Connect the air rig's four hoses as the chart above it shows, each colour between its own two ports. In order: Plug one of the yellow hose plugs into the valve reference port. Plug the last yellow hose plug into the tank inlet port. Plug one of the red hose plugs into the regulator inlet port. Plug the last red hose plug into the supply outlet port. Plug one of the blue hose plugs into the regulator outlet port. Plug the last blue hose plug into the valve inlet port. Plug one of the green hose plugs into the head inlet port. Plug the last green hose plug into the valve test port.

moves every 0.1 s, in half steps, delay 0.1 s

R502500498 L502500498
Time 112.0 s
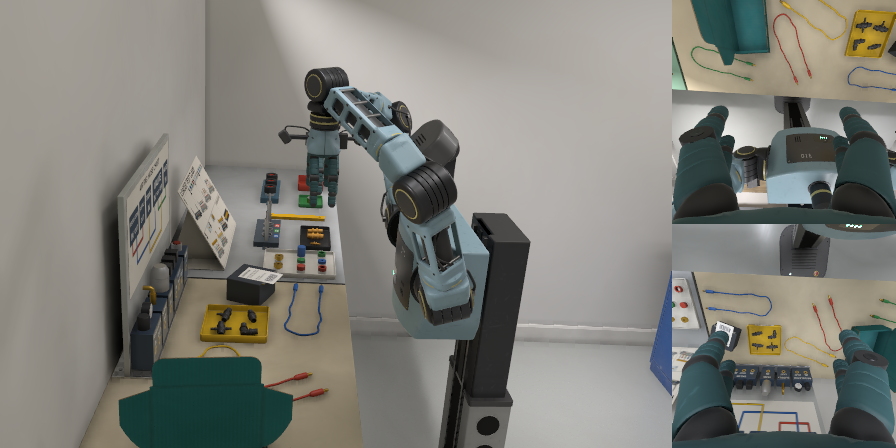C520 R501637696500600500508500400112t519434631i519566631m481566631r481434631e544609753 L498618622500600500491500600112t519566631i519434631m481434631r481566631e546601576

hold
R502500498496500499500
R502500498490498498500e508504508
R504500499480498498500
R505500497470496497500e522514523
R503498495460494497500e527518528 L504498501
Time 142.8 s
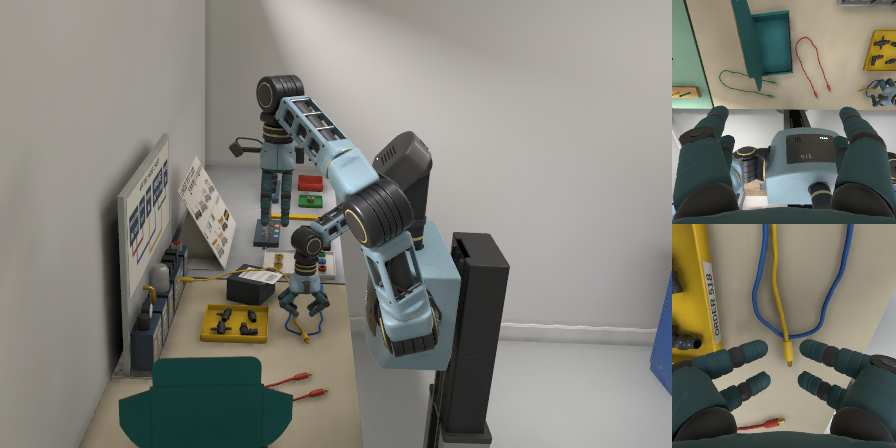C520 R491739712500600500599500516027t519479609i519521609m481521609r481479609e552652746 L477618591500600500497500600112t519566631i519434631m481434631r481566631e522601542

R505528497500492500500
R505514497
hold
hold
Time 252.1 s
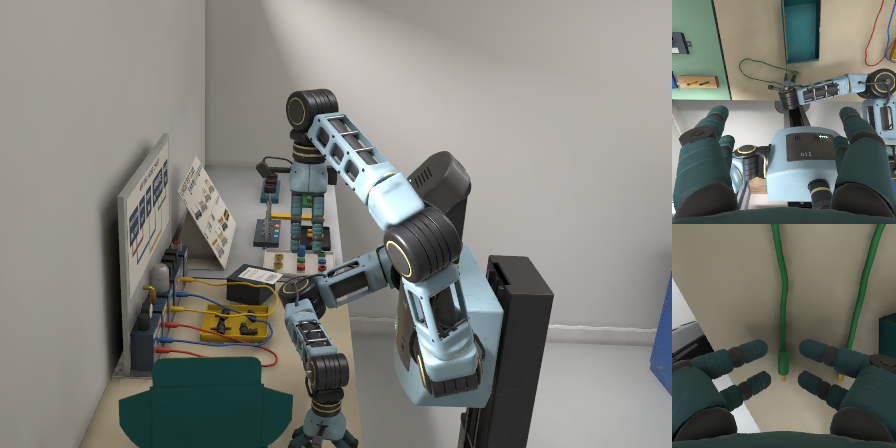C520 R507748567500600500402500518027t519478609i519521609m481521609r481479610e492692642 L493618562500600500496500600112t519566631i519434631m481434631r481566631e538602514

R502542500
R502534500t500505500i500495500m500495500r500505500
R502522500t500505500i500495500m500495500r500505500
Rt500505500i500495500m500495500r500505500
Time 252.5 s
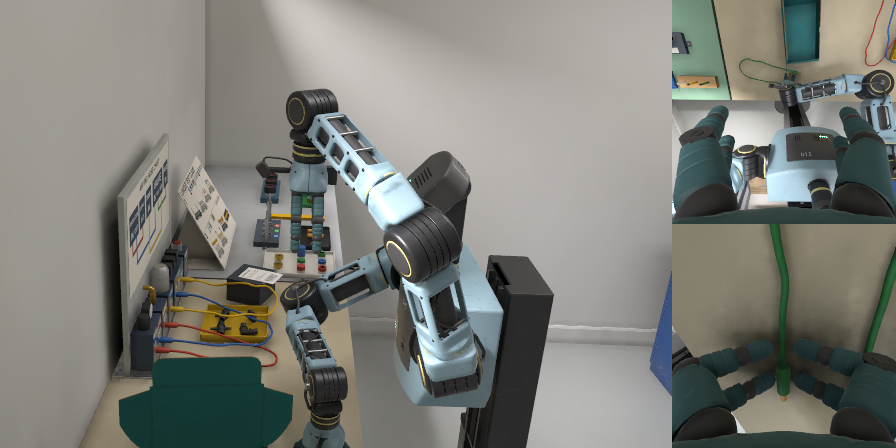C520 R507755567500600500402500519017t519483609i519517609m481517609r481483610e493695642 L493618562500600500496500600112t519566631i519434631m481434631r481566631e538602514

Rt500505500i500495500m500495500r500505500
Rt500505500i500495500m500500499r500500499
Rt500505500i500495500m500501500r500499500
Rt500505500i500495500
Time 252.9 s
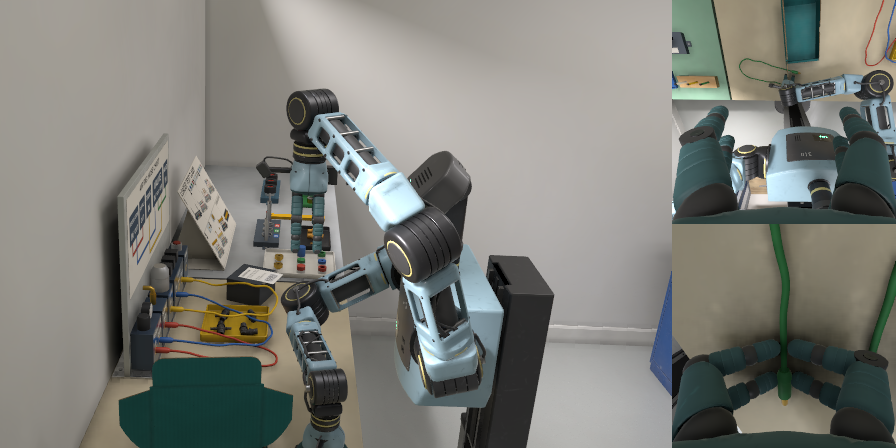C520 R507756567500600500402500519006t519489609i519511609m481514609r481487610e494696642 L493618562500600500497500600112t519566631i519434631m481434631r481566631e538602514

Rt500505500i500495500
Rt500504497i500494496m500494496r500506496
Rt500511490i500483485m500482486r500517486
Rt500516483i500476474m500476476r500524476
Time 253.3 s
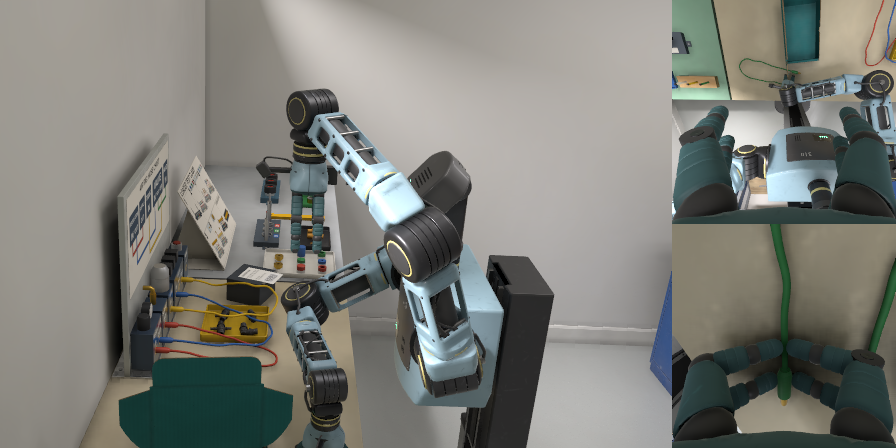C520 R507756567500600500402500519002t519492610i519510610m481514608r481487608e494696642 L493618562500600500497500600112t519566631i519434631m481434631r481566631e538602514

Rt500518481i500475471m500476474r500524474
Rr500523475
Rt500517482
hold
R503490505
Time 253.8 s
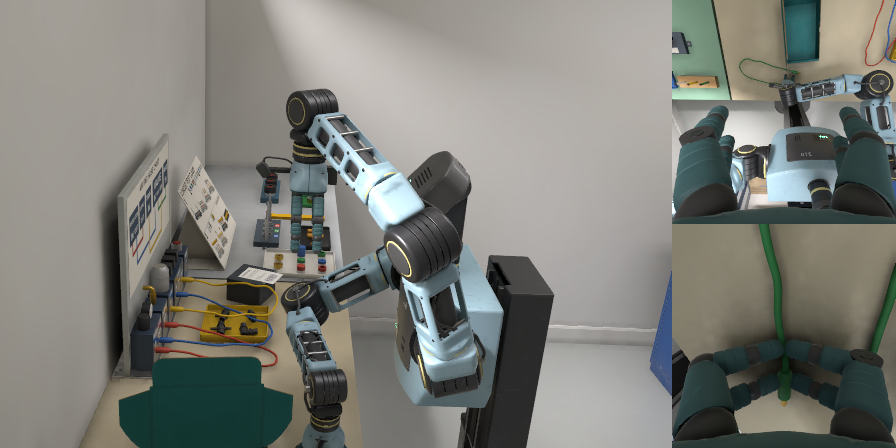C520 R507756567500600500402500519000t519492609i519508608m481512608r481489607e494696642 L493618562500600500496500600112t519566631i519434631m481434631r481566631e538602514

R507472508e493484505
R509450523500496500500e486474517
R513430542500488500500
R513424560500470500500
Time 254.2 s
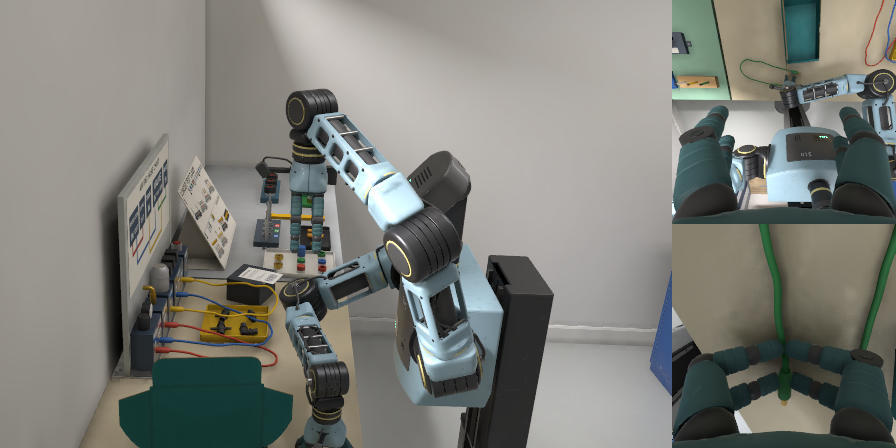C520 R508751569500600500402500518000t519492609i519508608m481512608r481489607e493694643 L492618562500600500496500600112t519566631i519434631m481434631r481566631e538602514

R513432572500444500500
R508442577500422500500
R503452579502408500500
R497458577502402500500
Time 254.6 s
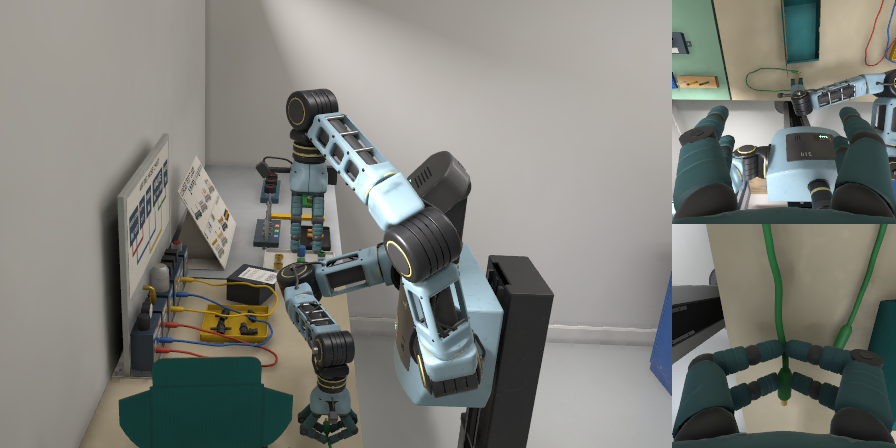C520 R509741578500600499400500493000t519492609i519508608m481512608r481489607e490688652 L493618562500600500496500600112t519566631i519434631m481434631r481566631e538602514

R491462576502402498500
R488464575502402498500
R485466577502402498500
R481466576502400500500e515456581
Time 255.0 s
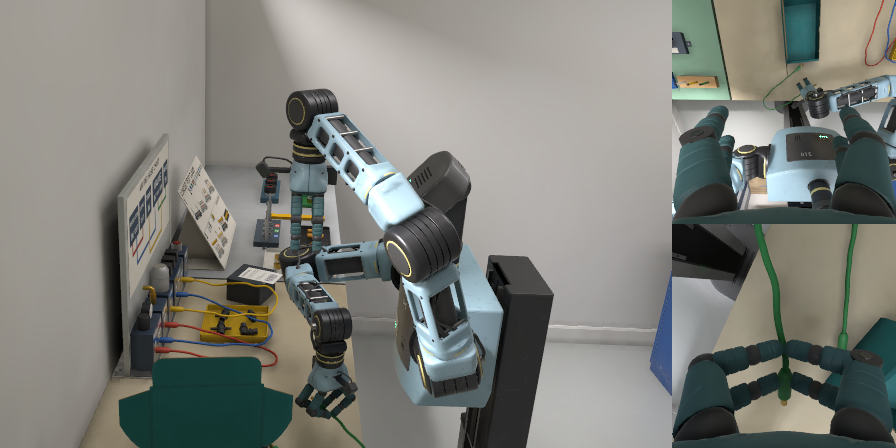C520 R508735591500600499418499442000t519492609i519508608m481512608r481489607e489682665 L493618562500600500496500600112t519566631i519434631m481434631r481566631e538602514

R479468575500400500500e522456585
R480468571500404500500
R481470569502408500500
R482472564502418500500
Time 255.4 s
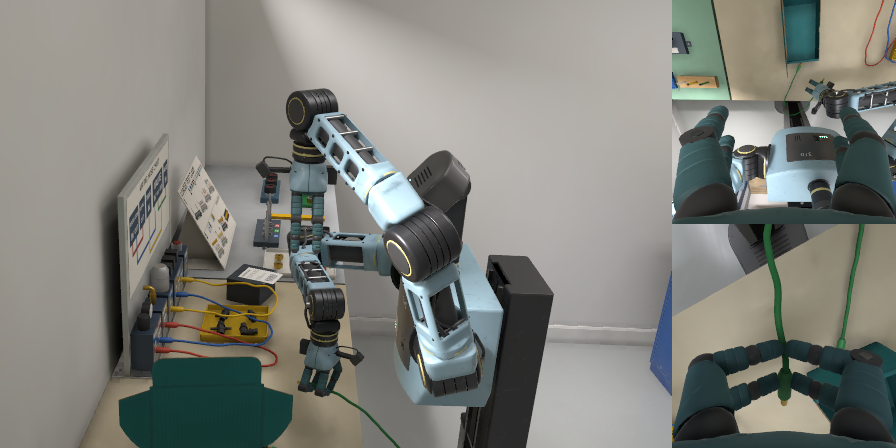C520 R504729604500600499468499405000t519492609i519508608m481512608r481489607e493675679 L493618562500600500497500600112t519566631i519434631m481434631r481566631e538602514

R484476556502428500500
R488480546502440500500i500477473
R489484539502454500500
R492488527502468500500
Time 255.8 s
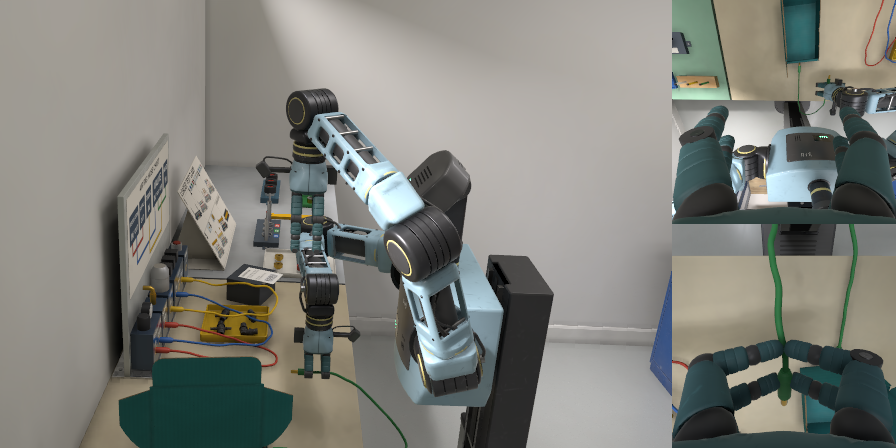C520 R501725613500600499507499400000t519492609i519508608m481512608r481489607e498671689 L493618562500600500496500600112t519566631i519434631m481434631r481566631e538602514

R497492516
hold
hold
hold
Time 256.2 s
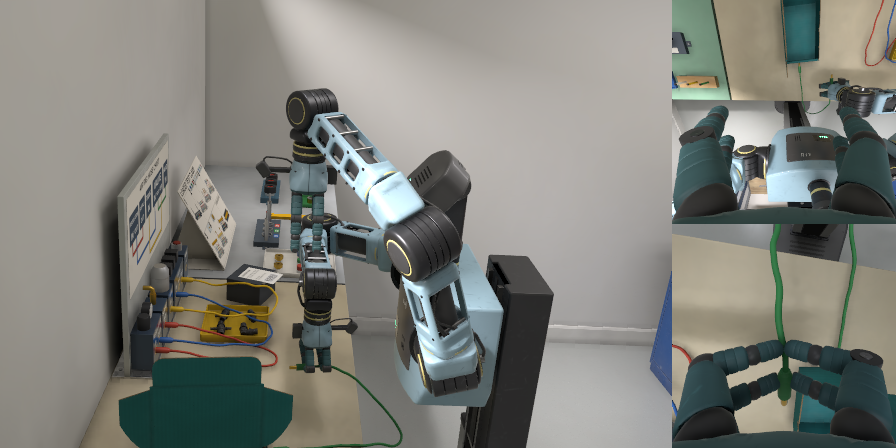C520 R500724616500600500518500402000t519492609i519508608m481512608r481489607e500670692 L493618562500600500496500600112t519566631i519434631m481434631r481566631e538602514

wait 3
R502500498
hold
hold
B500498500
B501493500
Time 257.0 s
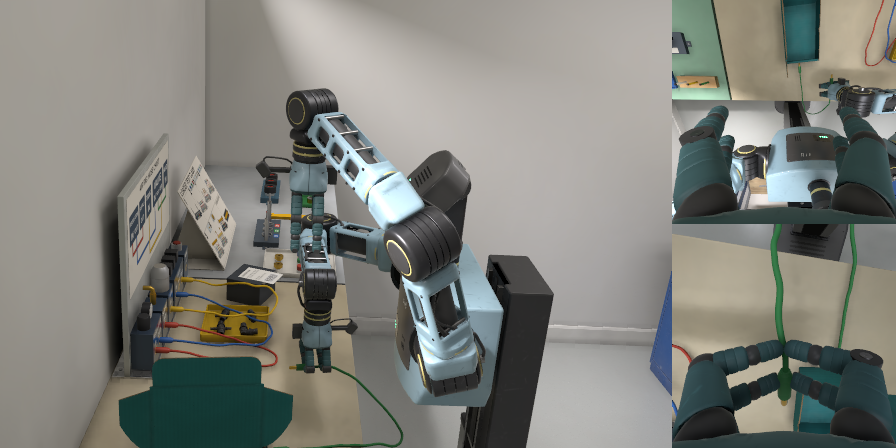C520 R500724616500600500518500402000t519492609i519508608m481512608r481489607e500670692 L493618562500600500496500600112t519566631i519434631m481434631r481566631e538602514

B502485500
B502477500
B503469500
B503462499
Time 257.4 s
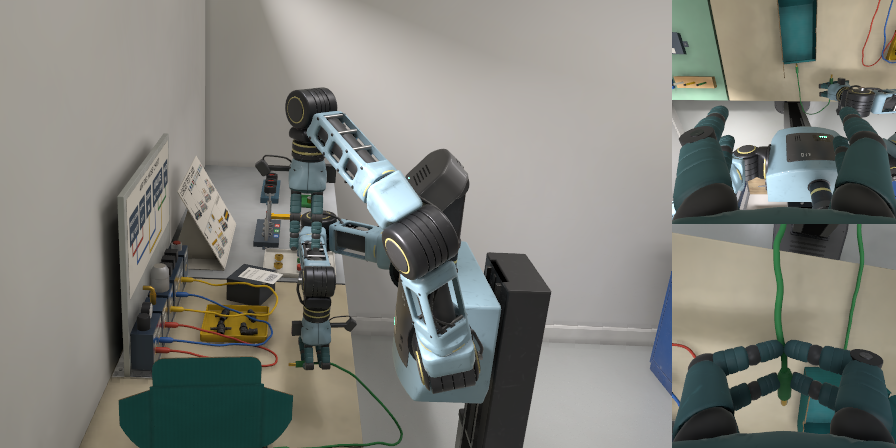C520 R500724621500600501518501402000t519492609i519508608m481512608r481489607e499670698 L492618566500600501496499600112t519566631i519434631m481434631r481566631e537602520

B504456499
B505451500
B505446500
B505441499
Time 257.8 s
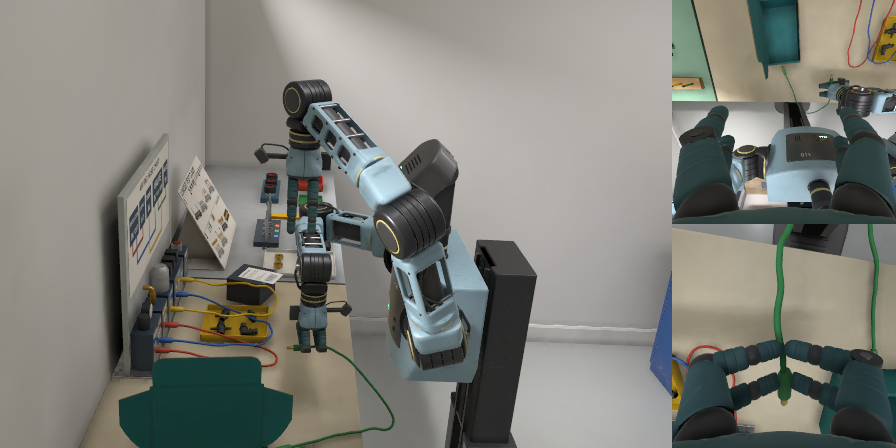C520 R497724640500600500518500402000t519492609i519508608m481512608r481489607e497670716 L490618586500600500497500600112t519566631i519434631m481434631r481566631e535602538

B506438499
B506436500
B506435500
B506434499
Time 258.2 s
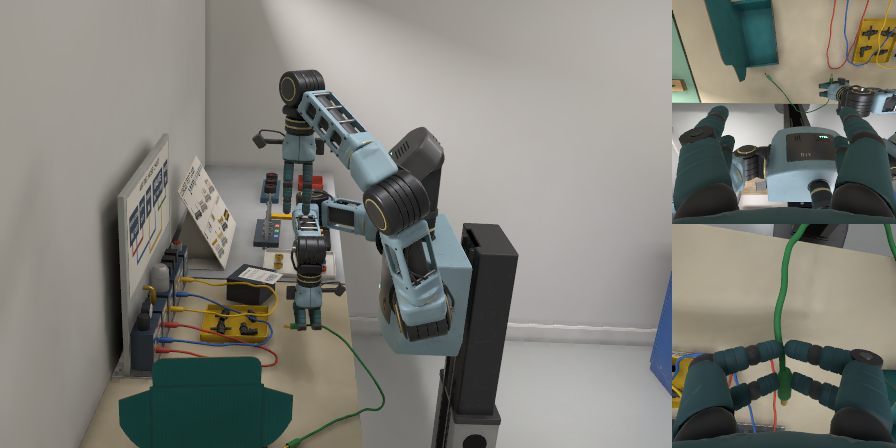C520 R494724667500600500517500402000t519492609i519508608m481512608r481489607e494670743 L486618613500600500497500600112t519566631i519434631m481434631r481566631e531602565

B507435499
B506436499
B506439499
B505442500
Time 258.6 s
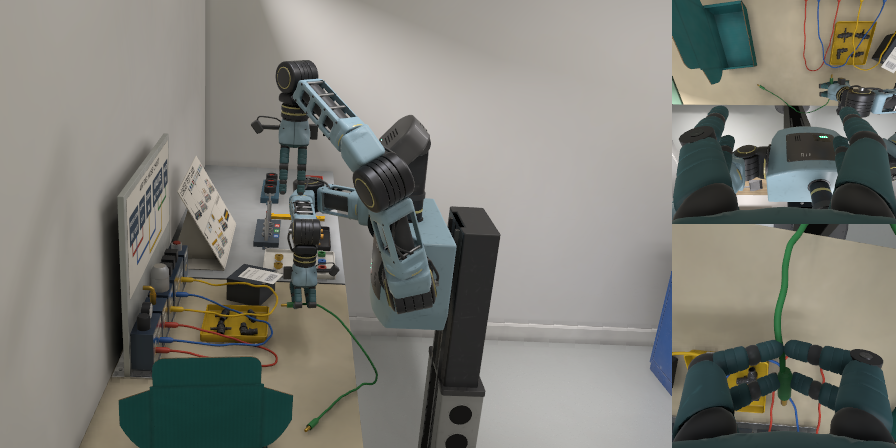C520 R490724695500600500517500401000t519492609i519508608m481512608r481489607e491670771 L482618641500600500497500600112t519566631i519434631m481434631r481566631e528602593

B505447500
B504452500
R503498495 B504458499
B504465499
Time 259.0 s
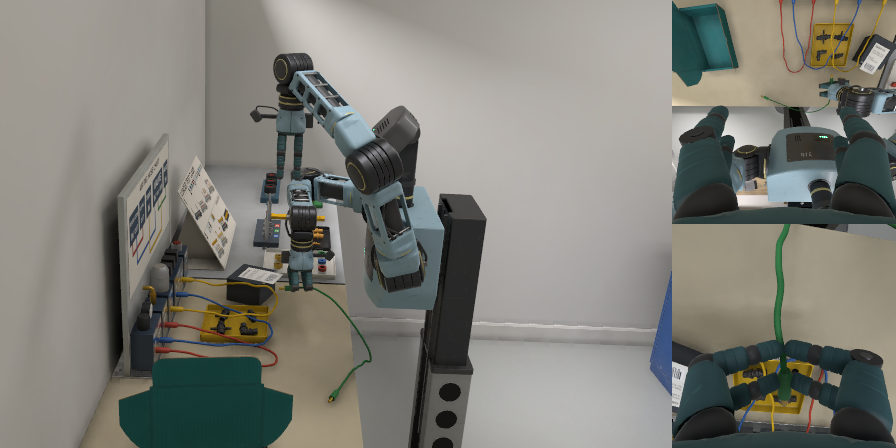C520 R488724717500600500517500401000t519492609i519508608m481512608r481489607e488670795 L480618663500600500497500600112t519566631i519434631m481434631r481566631e525602616

B503472500
B502479500
B501487500
hold
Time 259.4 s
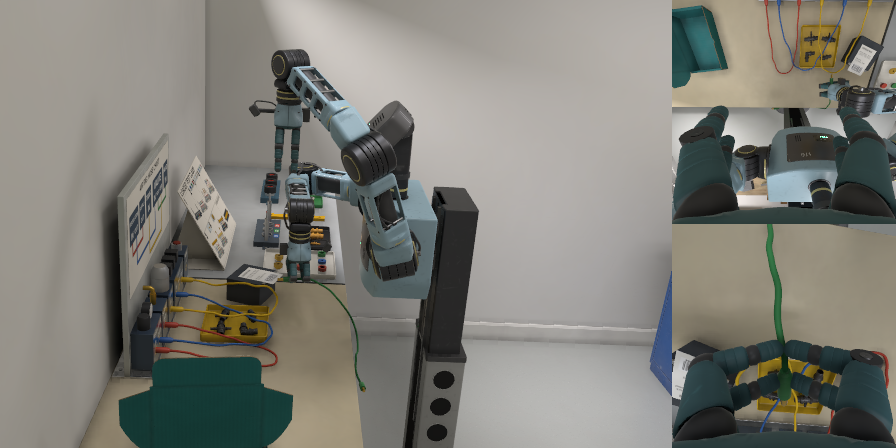C520 R486724731500600500517500401000t519492608i519508608m481512608r481489607e486670807 L478618677500600500497500600112t519566631i519434631m481434631r481566631e523602629

hold
hold
hold
hold
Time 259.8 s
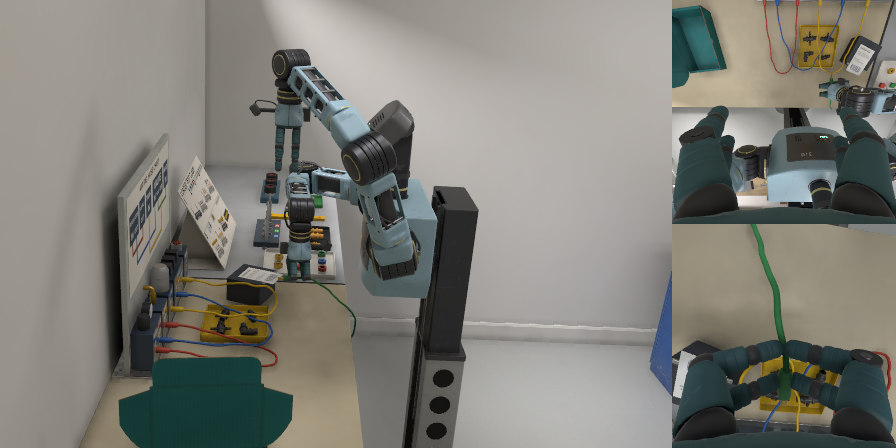C520 R486724732500600500517500401000t519492609i519508608m481512608r481489607e486670808 L478618678500600500497500600112t519566631i519434631m481434631r481566631e523602630

hold
hold
hold
hold
